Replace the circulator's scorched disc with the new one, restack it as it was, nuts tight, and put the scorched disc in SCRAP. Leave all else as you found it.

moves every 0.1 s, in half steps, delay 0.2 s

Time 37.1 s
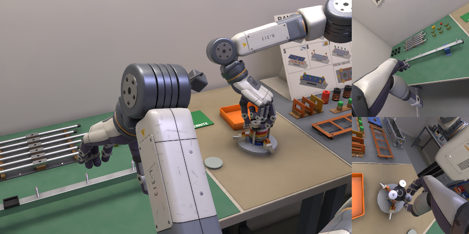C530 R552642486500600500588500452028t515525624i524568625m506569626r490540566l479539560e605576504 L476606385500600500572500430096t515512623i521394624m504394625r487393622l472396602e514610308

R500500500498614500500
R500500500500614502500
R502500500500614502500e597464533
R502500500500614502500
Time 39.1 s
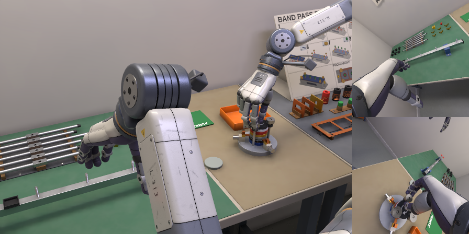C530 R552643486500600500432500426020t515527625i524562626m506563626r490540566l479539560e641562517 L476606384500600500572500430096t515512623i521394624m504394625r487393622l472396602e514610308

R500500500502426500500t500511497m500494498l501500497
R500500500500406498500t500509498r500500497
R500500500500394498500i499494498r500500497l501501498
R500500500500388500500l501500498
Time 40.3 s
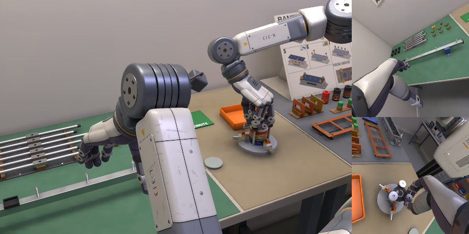C530 R552643486499600500590500456017t516530624i524562625m506561625r490541558l478541552e605577504 L476606385500600500572500430096t515512623i521394624m504394625r487393622l472396602e514610308

R500500498502386500500e497468484
R500500498502388500500
R502498498500386500500t498513496r500502499
R502500500500386500500
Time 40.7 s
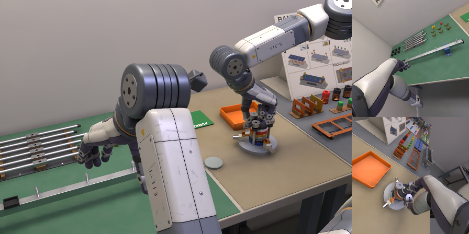C530 R552643486500600499591500541017t516530624i524562625m506561625r490541556l478542551e602572500 L476606385500600500572500430096t515512623i521394624m504394625r487393622l472396602e514610308

R502500500500384500500
R502500498500384502500
R502500498500386502500e562470533
R502500500500386500500
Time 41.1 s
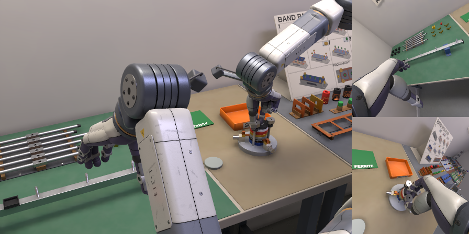C530 R552643486501600500535500594017t515530624i524562625m506561625r490543556l478542551e607567502 L476606385500600500572500430096t515512623i521394624m504394625r487393622l472396602e514610307

R504500500500386500500
R504500500498386500500
R504500500498386502500
R504500500498384502500e606514543
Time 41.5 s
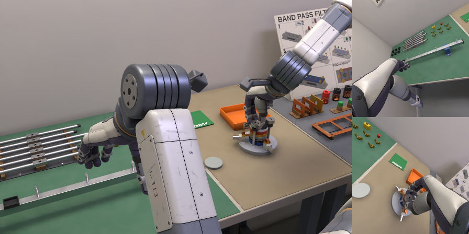C530 R552643486501600501458500591017t515530624i524562625m506561625r490543556l478542551e621563509 L476606384500600500572500430096t515512623i521394624m504394625r487393622l472396602e514610308

R504500500498388502500
R504498500498402502500
R502498500498420502500
R502498500498452502500
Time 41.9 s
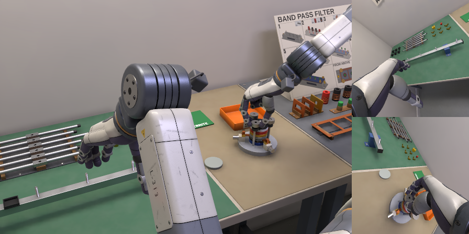C530 R552643486501600501407501536017t515530624i524562625m506561625r490543556l478542551e640565518 L476606384500600500572500430096t515512623i521394624m504394625r487393622l472396602e514610308

Rt498513496m501495498
hold
hold
R502498500498512502500t499506498i499496499m500497499
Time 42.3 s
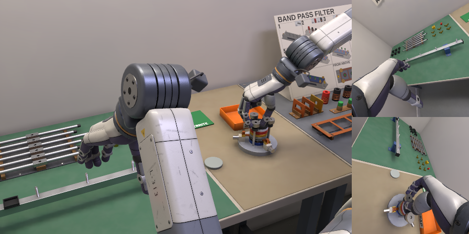C530 R552643486501600501400501508017t515530624i524562625m506561625r490543556l478542551e647567520 L476606385500600500572500430096t515512623i521394624m504394625r487393622l472396602e514610307

R502498500500526500500t501500500i499500500m499499500
R502498500500550500500t501498500i500502500m499502500e473482489
R502498500500572500500t501496500i500504500m499503500
R500498498500594500500t501496500i500504500m500503499
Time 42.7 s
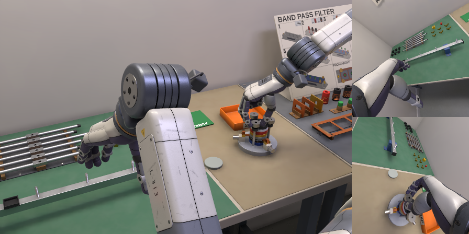C530 R552642486500600500402500520019t514529624i523563626m506563625r490543556l478542551e646567520 L476606385500600500572500430096t515512623i521394624m504394625r487393622l472396602e514610307

R500498498500608500500
R498500498500614500500t500499500e398482455
R498500498500614500500i500502499m500502500r500498504l501498502
R498500498500614498500i500501500m500502501r500499504l501498503
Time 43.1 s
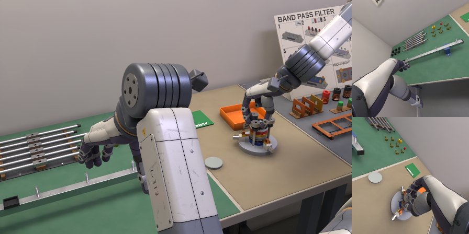C530 R553642486500600500435500576026t515525624i523567626m506566625r490543556l478542551e634563515 L476606385500600500572500430096t515512623i521394624m504394625r487393622l472396602e514610308

R500500500500614498500m500502501r500498507l501498506
R500502500500614498500e426514456
R500502498500614500500r500500504
R500502498500614500500r500500502l500500502
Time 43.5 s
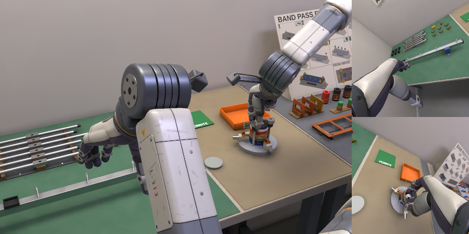C530 R553642486500600500508500600028t515525624i524569626m506568625r490541561l479540555e615563506 L476606385500600500572500430096t515512623i521394624m504394625r487393622l472396602e514610308

R500500498500612500500r500500502l500500502
R500500500498612500500
R500500500498614500500
R500500502500614500500r500499501l500500501e492526502
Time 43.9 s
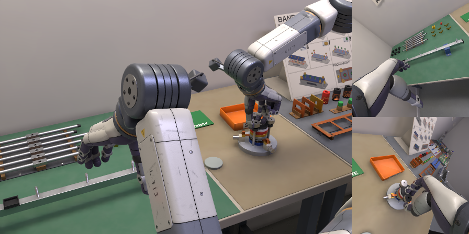C530 R553642486500600500577500564028t515525624i523568626m506568625r490541565l479539558e604568500 L476606385500600500572500430096t515512623i521394624m504394625r487393622l472396602e514610308

R500500500500614500500
R500500500500612500500
R502502502500612500500
R502502502500612500500
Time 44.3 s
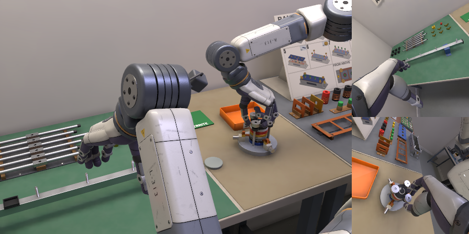C530 R552642486499600500599501490028t515525624i523568626m506568625r490540566l478539559e602574501 L476606385500600500572500430096t515512623i521394624m504394625r487393622l472396602e514610307

R502500502500614500500e554498543
R500500500498614500500
R500498500500614502500
R502500500500614502500
